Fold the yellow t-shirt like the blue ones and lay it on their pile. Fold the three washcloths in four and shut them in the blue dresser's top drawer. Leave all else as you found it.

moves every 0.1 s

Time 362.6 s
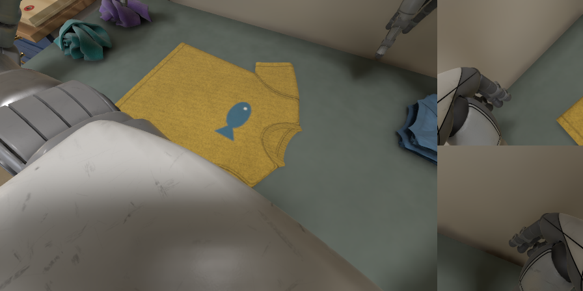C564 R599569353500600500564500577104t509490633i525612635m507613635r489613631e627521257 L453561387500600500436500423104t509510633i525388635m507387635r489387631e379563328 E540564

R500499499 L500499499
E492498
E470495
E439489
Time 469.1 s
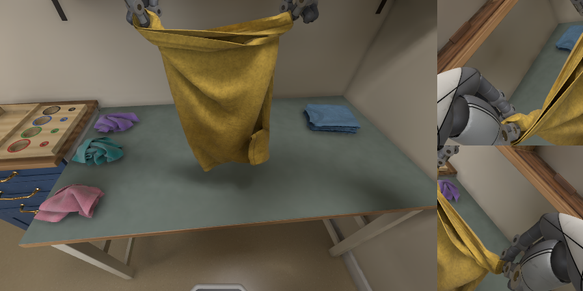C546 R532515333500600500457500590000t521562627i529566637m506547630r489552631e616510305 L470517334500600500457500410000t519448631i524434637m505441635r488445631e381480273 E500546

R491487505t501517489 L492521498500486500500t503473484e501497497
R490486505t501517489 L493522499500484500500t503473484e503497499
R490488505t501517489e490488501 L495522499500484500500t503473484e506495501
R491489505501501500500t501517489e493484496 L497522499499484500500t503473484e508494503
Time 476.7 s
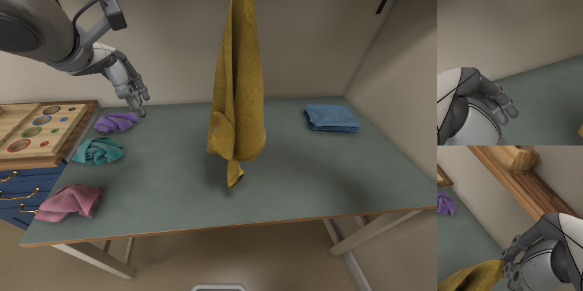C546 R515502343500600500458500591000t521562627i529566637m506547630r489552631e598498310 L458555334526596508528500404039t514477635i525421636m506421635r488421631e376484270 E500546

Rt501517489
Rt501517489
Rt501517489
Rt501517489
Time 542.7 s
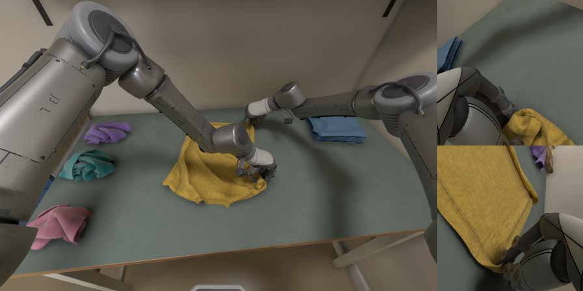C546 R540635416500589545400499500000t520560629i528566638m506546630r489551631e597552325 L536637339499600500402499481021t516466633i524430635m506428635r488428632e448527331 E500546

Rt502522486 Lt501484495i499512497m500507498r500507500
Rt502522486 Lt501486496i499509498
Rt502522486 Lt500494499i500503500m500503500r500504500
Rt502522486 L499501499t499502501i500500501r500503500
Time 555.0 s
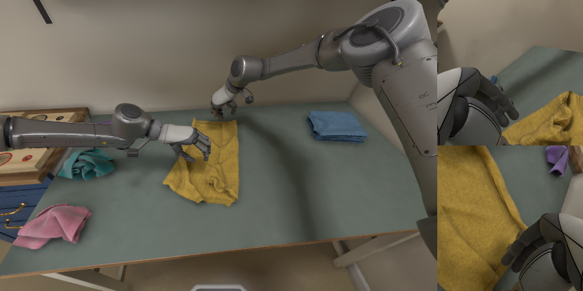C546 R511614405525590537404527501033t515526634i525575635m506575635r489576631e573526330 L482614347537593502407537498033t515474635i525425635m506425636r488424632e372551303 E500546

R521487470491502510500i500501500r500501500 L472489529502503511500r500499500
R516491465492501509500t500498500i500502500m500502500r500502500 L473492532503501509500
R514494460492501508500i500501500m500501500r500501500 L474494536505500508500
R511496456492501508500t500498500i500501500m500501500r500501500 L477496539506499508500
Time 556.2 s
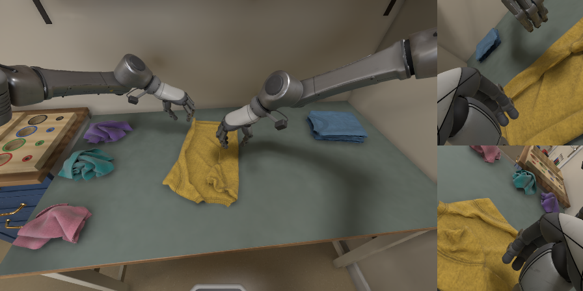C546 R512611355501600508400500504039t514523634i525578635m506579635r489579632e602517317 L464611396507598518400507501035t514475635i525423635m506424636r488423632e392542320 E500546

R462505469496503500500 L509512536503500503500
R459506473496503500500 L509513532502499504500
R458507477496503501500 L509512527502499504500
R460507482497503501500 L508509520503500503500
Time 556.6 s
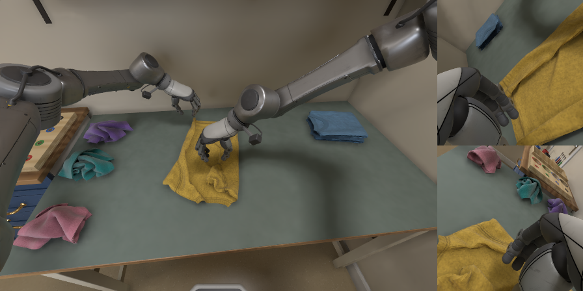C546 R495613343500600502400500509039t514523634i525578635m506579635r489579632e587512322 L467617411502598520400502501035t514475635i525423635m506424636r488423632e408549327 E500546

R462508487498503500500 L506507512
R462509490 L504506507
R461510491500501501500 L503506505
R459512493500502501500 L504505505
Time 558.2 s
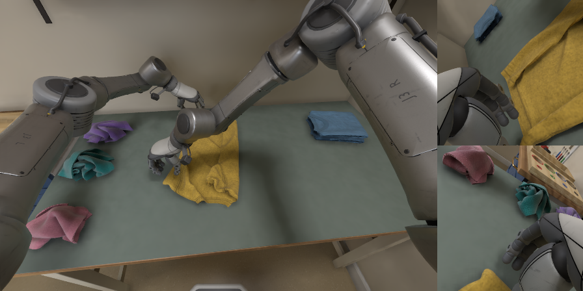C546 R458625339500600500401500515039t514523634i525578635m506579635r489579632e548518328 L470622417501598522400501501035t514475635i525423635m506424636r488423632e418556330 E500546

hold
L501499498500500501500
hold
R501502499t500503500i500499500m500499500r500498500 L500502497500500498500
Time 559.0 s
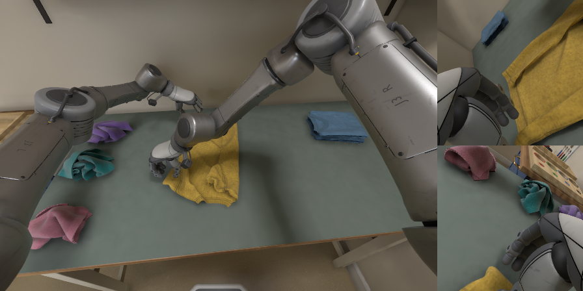C546 R458629338500600500401500515034t515527634i525577636m506577635r489577632e548521329 L469626417511597522401511500035t514475635i525423635m506424636r488423632e416562329 E500546

R501510497 L497512497500500490500
R501510497t500499500 L498512497500500490500
R501511498 L498512497500500491500
R501509498 L498509497500500493500
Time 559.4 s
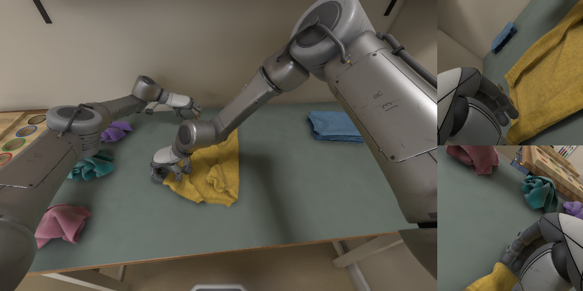C546 R458634338500600500401500516036t514525634i525577636m506577635r489577632e547525330 L468632417525594521403526500035t514475635i525423635m506424636r488423632e417572327 E500546

L499504497
hold
hold
hold
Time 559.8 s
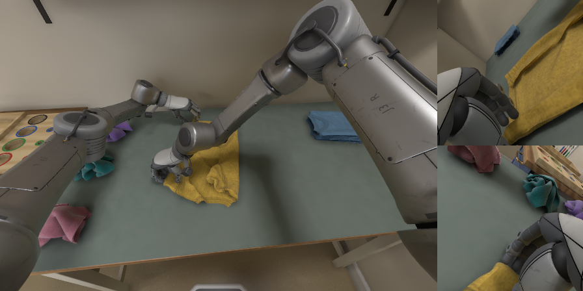C546 R458635338500600500401500516036t514525634i525577636m506577635r489577632e546526330 L468633417528593521404529500035t514475635i525423635m506424636r488423632e419575327 E500546

hold
L503498496
hold
hold
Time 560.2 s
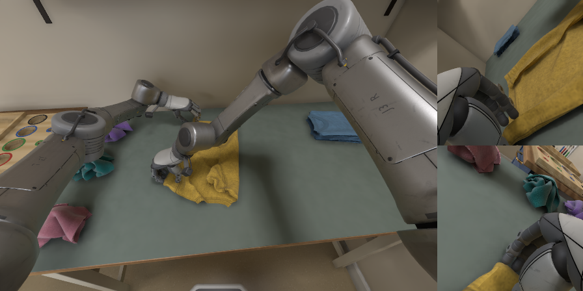C546 R458635338500600500401500516036t514525634i525577636m506577635r489577632e546526330 L468633417528594521404529500035t514475635i525423635m506424636r488423632e418574327 E500546

hold
hold
R501500499 L501499498
L502501498
R501500499 L502502497
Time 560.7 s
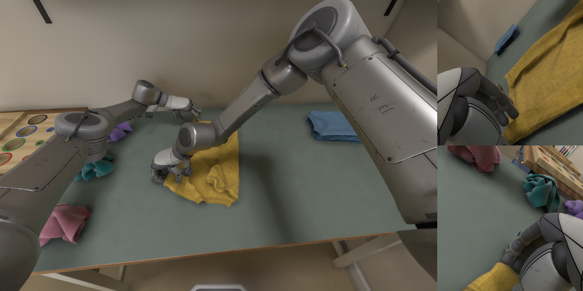C546 R458635338500600500401500516036t514525634i525577636m506577635r489577632e546526330 L469633417528593521404529500035t514475635i525423635m506424636r488423632e419575327 E500546

R501500499 L502502497
R500501499 L501501497
L502500497
R501500499
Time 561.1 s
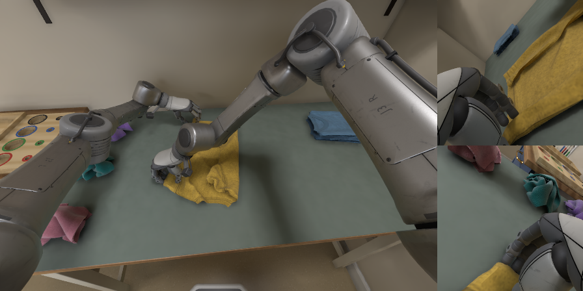C546 R458635338500600500401500516036t514525634i525577636m506577635r489577632e546526330 L469634417528593521404529500035t514475634i525423635m506424636r488423632e421576327 E500546

R501500499 L501499497
R501501499 L501500497
Rt500501500i500498500m500499500r500498500 Lt500499500i500502500m500502500r500502500
R501501499t500505499i500497499r500495500 L502500496
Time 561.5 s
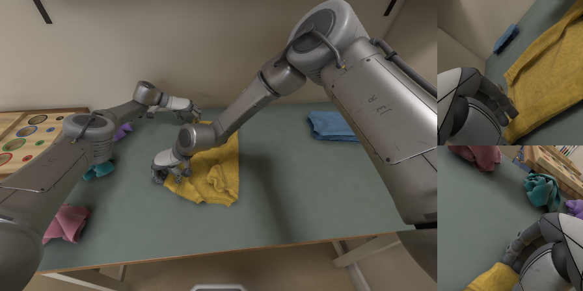C546 R458636338500600500401500516035t514525634i525576635m506576635r489576632e546526330 L469634418528594522404529500034t514474634i525424635m506425636r488424632e422576327 E500546

Rt501515497i499492498m500496499r500494500 Lt500499500
Rt502524494i499488497m500493498 Lt500498500
Rt502525492i499487497m500493498 L501501496t500497500i500501500m500502500r500502500
R500501499t501521492i499488497m500492498r500497500 Lt500496499i500502499r500504500
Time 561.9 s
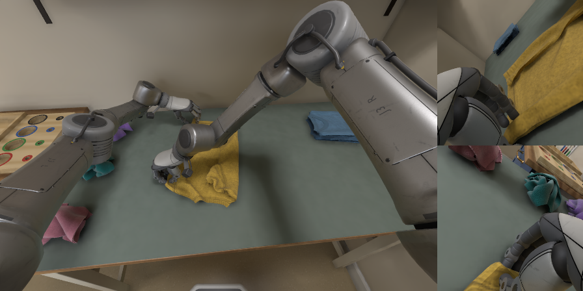C546 R458636338500600500401500516004t518547629i524564633m506569633r489571631e546527330 L469634418528594522404529500030t515473634i525426635m506426636r488426631e422576327 E500546

Rt499508498i500494499m500495499r500496500 Lt501490498i499505499m500503499r500506500
R501500499t498499501i500498500m500498500r500495500 L502500496t500499500i500501500m500501500r501500500
R501500499t498496502i500499500m500499501r500495500 Lr500498500
R501501499t498494503i500500501m500500501 L501499497t499505501m500499500
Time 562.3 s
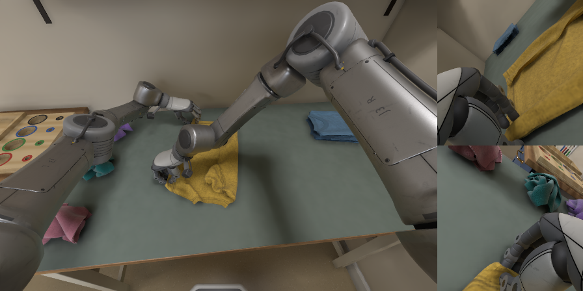C546 R457636338500600500401500516003t518546630i524564633m506567634r489566632e546527330 L469635418528594521404529500024t516468634i525428635m506428635r489428632e422577327 E500546

Rt498493503i500501501
Rt498493503i500502501r500498500 Lt499505501
R502502500t498493503m500500501 L501501496
Rt498493503 Lt499506501
Lt499503501m500501500r500502500
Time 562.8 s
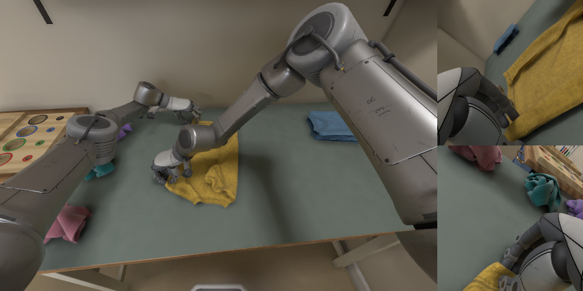C546 R457636338500600500401500516006t518544632i524566635m506567635r489563632e546527331 L469635418528593522404529500025t515469634i525428635m506427635r488427632e424577328 E500546

Rt498491502i501501500m500501500r500501500 Lt499500500r500504500
R501502499t498489502i501503500m500503500r500505500 L502502497t500492498i499505499m500502499r500505500
Rt498487503i500504501m500504501r500508500 Lt501484495i499509497m500505498
Rt498487503i500504501 Lt502481494i499511497m500506498
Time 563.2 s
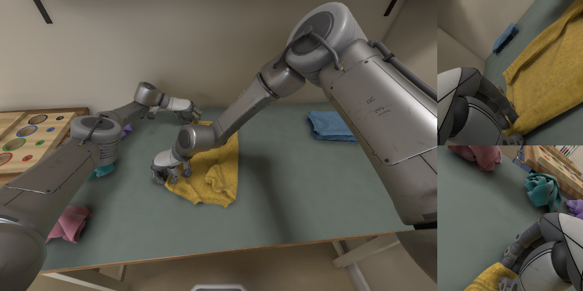C546 R457636338500600500401500516012t517542632i525569635m506570635r489569632e546527330 L469636418528594521404529500009t518458631i524434633m506431634r488432632e425578328 E500546

R503501499t497486503 L501498496t500489497i500506499m500504500r500501500
Rt497484503m500501500 L501498496t498503502i500499501m500500501r500502500
Rt497484503 L501499496t498506503r500503500
Rt497485503 L502501496t498506502i500499501r500503500
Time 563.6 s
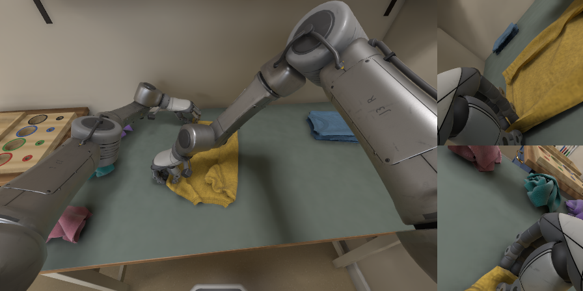C546 R457636338500600500401500516020t516535633i525571636m506571636r489571632e546527330 L469636418528594521404529500006t518456632i524435634m506433634r488434632e426579327 E500546

Rt497486502 L502501497t499505501i500498501r500503500
Rt498486502 L502502497t499505502
Lt498506502m500500501
R502502500t499494501i500498500m500498500r500498500
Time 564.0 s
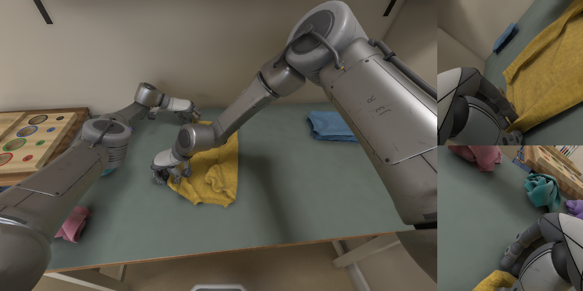C546 R457636338500600500401500516025t515529634i525571636m506571636r489571632e546527331 L470636419528593522404529500008t517457632i524434635m506432635r488437632e430581328 E500546

Rt500501500m500499500r500496500 Lt498507502i501499500r500499500
Rt501512497i499494498m500496498r500494500 Lt498509502i501498501r500496500
Rt500502500i500499500m500499500r500500499 Lt498510503m500499500r500494500
Rt500508498i500496499m500497499r500499500 L501501496t498508503m500501500r500497500
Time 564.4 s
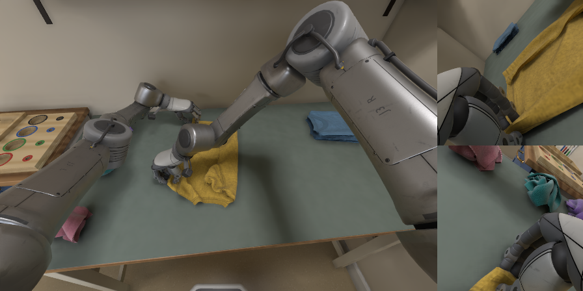C546 R457636338500600500401500516018t516534633i525567635m506568635r489567631e545527331 L469636419528593522404529500011t517458632i525432635m506432635r488432632e430581328 E500546

Rt502520493i499489496m500494498r500497500 Lt499506502i500501500r500501500
Rt504533486i498481493m500490496 Lt499499500i499505499m500503499r500506500
Rt503529487m500491497r500496500 Lt500494498i499508498m500504499
R501501499t501519491i498488496r500497500 Lt500496499i499506498
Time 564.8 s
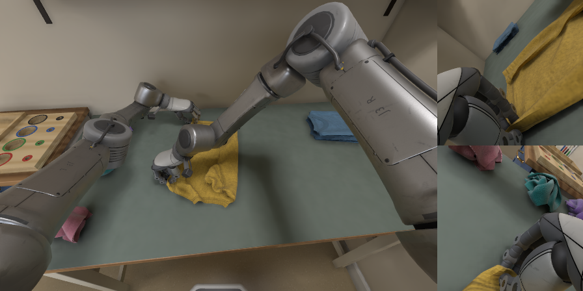C546 R458637338500600500401500516000t518546630i525561633m506562633r489563632e546527330 L469636419528594521404529500004t518456631i524436635m506434635r488437632e431581328 E500546

R501501499t501515494i498489496m500496499r500497500 Lt499500501i500502500r500502500
Rt500509497i499492498m500497500r500497500 Lt499503501i500499500
Rt499503499i499495499m500498500r500497500 Lt499504502
Rt499502500m500499500 Lt499503501i500501500r500501500
Rt499500500i499497499r500500499 Lt499499500i500503499m500502499
Rt498491503i500504501m500501501r500504500 L502501495t500495498i500506498m500503499
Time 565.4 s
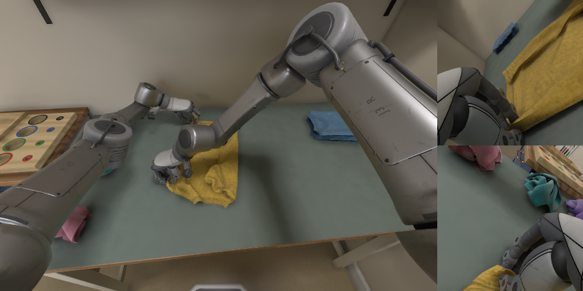C546 R457636338500600500401500516000t518545631i524561634m507562634r489559631e546527331 L469636419528593522404529500002t518455632i524437635m506436634r488439632e431581328 E500546

Rt499499501i500499500r500501500 Lt501486494i499511496m500505498
Rt500508498i499493498m500497499r500499500 Lt502478490i498515494m500507497
Rt501518493i498487495m499494497 Lt502479490
Rt502522490i498486494m499493497r500498500 L502501495t502476488i497517493m499508497r500501500
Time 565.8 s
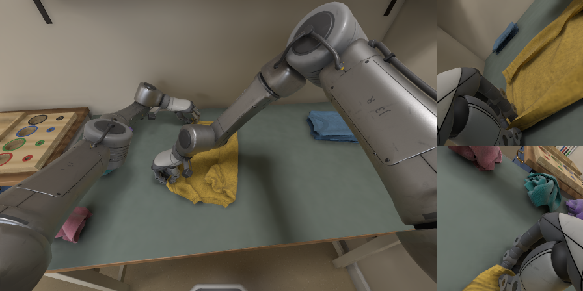C546 R457636338500600500401500516000t518546631i524561635m507562634r489560631e546527331 L469636419528593522404529500000t518454631i525437634m507437634r488439632e431581328 E500546

Rt503527486i498482492m499491496 Lt503473486i497519492m499510496
Rt503528485i498481492m500491496 Lt503472486i497520492
Rt503528485m500491496r500499500 Lt503472485r500501500
Rt503528485 Lt503472485i497521491m500510496r500502500
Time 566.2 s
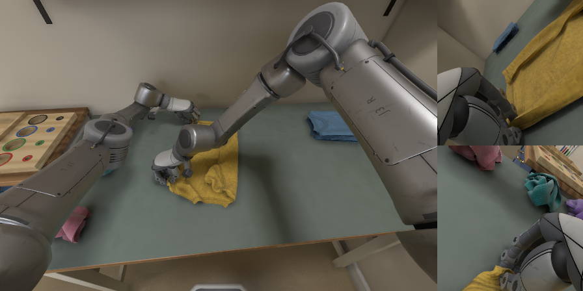C546 R458636338500600500401500516000t518547631i527560635m506561634r489559631e546527331 L469636419528593522404529500000t518453631i525436635m506438634r489440632e431581328 E500546

Rt503529485i494481492m500490496r500498500 Lt503472485i497522491
Rt503529485 Lt503471485
Rt503529485i495480491r500498500 Lt503471485m500511496
Rt503529484i497478490m499489495 L502502495t503471484r500501500
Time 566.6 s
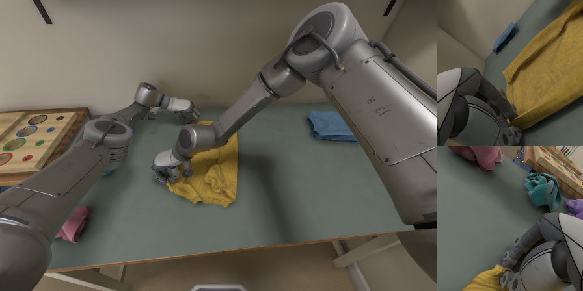C546 R458636338500600500401500516000t518548631i525562635m507561635r489557632e546527331 L469636419528593522404529500000t518453632i525436635m507438635r489442632e431581328 E500546

Rt503530484 Lt503470484i496523490
Rt503530484r500499500 L502502495500500500500t503470484m499512495r500501500
Rt503530484i491483492m499488495r500498500 Lt503470484
Rt503530484 Lt503471484
Rt503530484i490483492 Lt503471484
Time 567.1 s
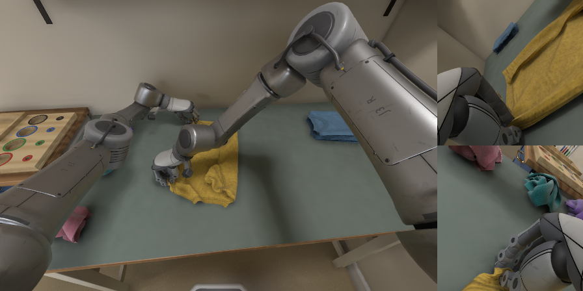C546 R458636338500600500401500516000t518549632i531558635m505560635r489555632e546527331 L469637419528593522404529500000t518452632i518436635m506440635r489443632e431581328 E500546

Rt503530484i490482492 Lt503471484
Rt503530483i491481491 Lt503471484
Rt503530483i494477489m500488494 Lt503471484
Rt503530483i498474488 Lt503471484
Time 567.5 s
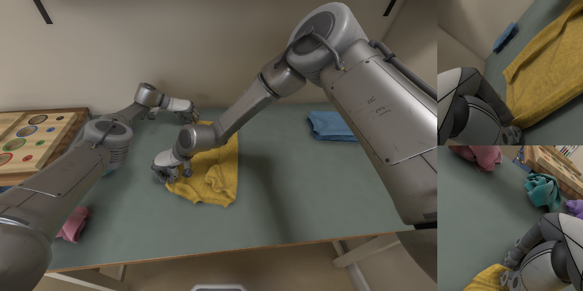C546 R457636338500600500401500516000t518549632i522563636m505559635r489555632e546527331 L469637419528593522404529500000t518452631i518436635m506440635r489443632e431581328 E500546

Rt503530483 Lt503471484
Rt503530483 Lt503471484
Rt503530483i494477489m501489495 Lt503471484
Rt503530484r500499500 Lt503471484
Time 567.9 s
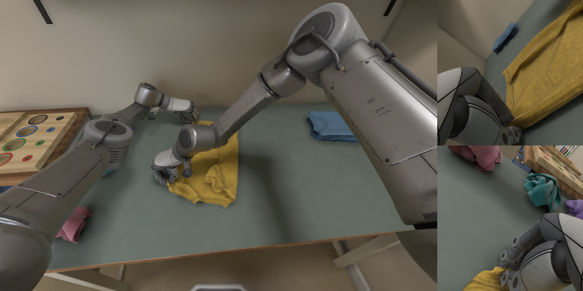C546 R457636338500600500401500516000t519549632i527561636m506559635r489555632e546527331 L469637419528593522404529500000t518452631i518436635m506440635r489443632e431581328 E500546

Rt503530483 Lt503471484
Rt503530483 Lt503471484
Rt503530483 Lt503471484
Rt503530483 Lt503471484
Rt503530483 Lt503471484
Rt503530483i494477489 Lt503471484
Rt503530483 Lt503471484
Rt503530483 Lt503471484
Rt503530483 Lt503471484
Rt503530483 Lt503471484
R502498499500499500500t503530483 L502502494500499501500t503471484e479494499
R502490499500497500500t503530483 L503493495504499503500t503471484e456484497
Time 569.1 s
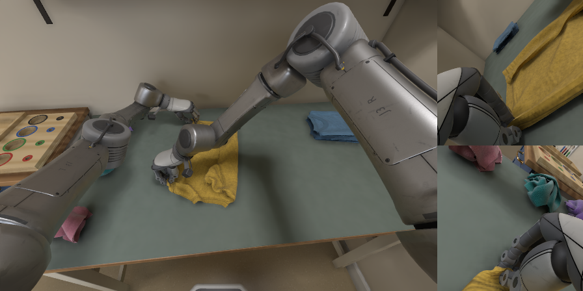C546 R458636338500600500401500515000t519549632i527561636m507559635r489554632e546527331 L469637419527594522404528500000t518452631i518436635m506440635r489443632e427579328 E500546

R502484499500496500500t503530483 L504485495508499505500t503471484e454482496
R504482499500496501500t503530483 L504480497509498506500t503471484
R507482498500497503500t503530483m499488494 L506482496508499507500t503471484
R511484498500499505500t503530483 L509485496507499507500t503473486i503521491m500509495
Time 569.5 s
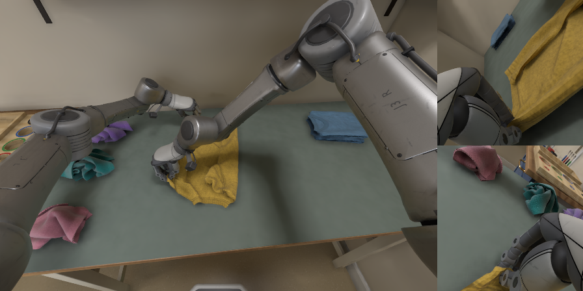C546 R459629337498600500401498510000t519549632i527561636m507559635r489554632e552524330 L471631418519593533402519501000t518452632i518436635m506440635r489443632e410571325 E500546

R514486499500500507500t503530483 L511488497506499508500t502481492i504517494m500507497
R515488499501500508500t503530483 L512490497506499508500t500489496i504513496m500505498
R517490498501500508500t503530483 L513492497505500508500t501488495r500501500
R518492498501500508500t503530483 L512493497504500509500t501489496
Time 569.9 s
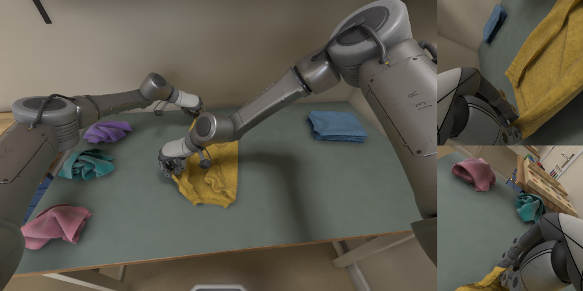C546 R464625337489599502401489510000t519549632i527561636m506559635r489554632e566527331 L474627418509591540400509500000t518453632i524437636m507440635r489443632e407563326 E500546

R519494498500500508500t503530483 L513495497503500509500t501488496
R520495498500500509500t503530483 L514496497503500509500t501488496
R520497498501500509500t503530483 L513497498502500509500t501488495
R520499498501500508500t503530483 L513498498501500509500t501488495
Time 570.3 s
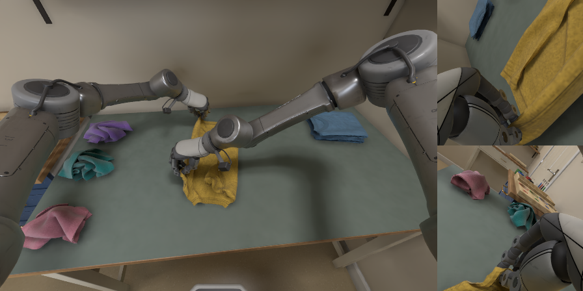C546 R472622337475597503404475510000t519549632i527561636m506559635r489554632e584538329 L479626417495589545400494500000t518453633i525437636m507440635r489444632e412555328 E500546

R520502497500500508500t503530483 L513500498501500508500t501488495r500501500
R519504498500500508500t503530483 L513502498501500507500t501488495
R519506498501500508500t503530483 L513504498500500507500t501488495
R518507498501500508500t503530483 L512504498500500507500t501488495
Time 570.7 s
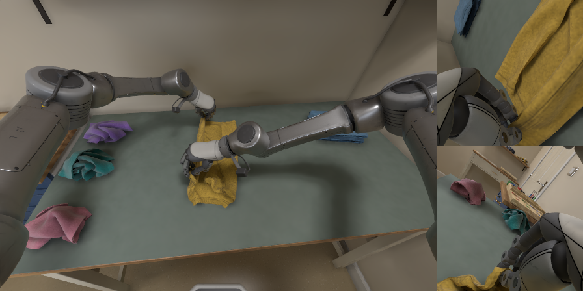C546 R480623336464593504407464510000t519549632i527561636m506559635r489554632e600553323 L484627417485588545401483500000t518453633i525437636m507440635r489445632e420551331 E500546

R518509498500500507500t503530483 L511506498500500507500t501488495
R517509498500500506500t503530483 L510507498500500506500t501488495
R515510498501500505500t503530483 L510509498500500505500t501488495
R513512498501500505500t503530483 L509509498500500505500t501488495
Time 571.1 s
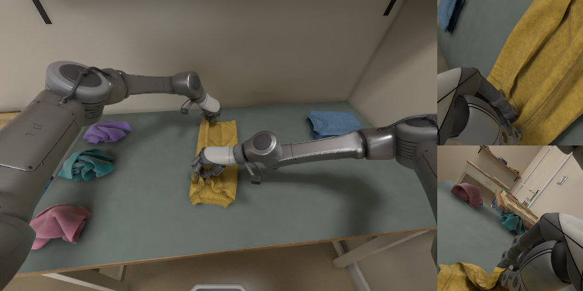C546 R487627336456590505411456509000t519549632i527561636m506559635r489554632e611569314 L488630417477586545403474500000t518453633i525437636m507440635r489445632e427550333 E500546

R510510499500500504500t503530483 L506507498500500504500t501488495
R505505499t503530483 L503503498t501488495
R500501499500500501500t503530483 Lt501488495
Rt503530483 Lt501488495
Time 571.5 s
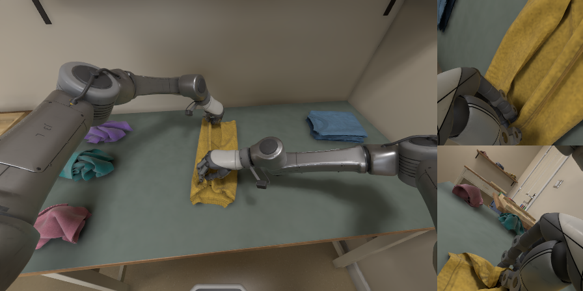C546 R489630336452588505413452509000t519549632i527561636m506559635r489554632e615577309 L490633417474585545404471500000t518453633i525437636m507440635r489445632e431550333 E500546

Rt503530483 Lt501488495
Rt503530483 Lt501488495
Rt503530483 Lt501488495
R499499498t503530483 L498499500t501488495
Rt503530483 Lt501488495
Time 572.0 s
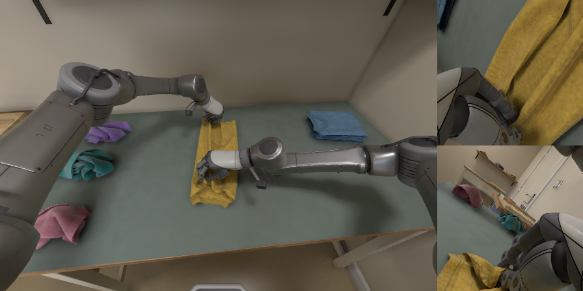C546 R489630336452588505413452509000t519549632i527561636m506559635r489554632e615577309 L490633417474585545404471500000t518453633i525437636m507440635r489445632e431551333 E500546

Rt503530483 Lt501488495
Rt503530483 Lt501487495
Rt503530483 Lt501487495
Rt503530483 Lt501488495
R495500499t503530483 L498500499501500501500t501488495
R491500499t503530483 L496501500t501488495
R489501499t503530483 L496500500t501487495
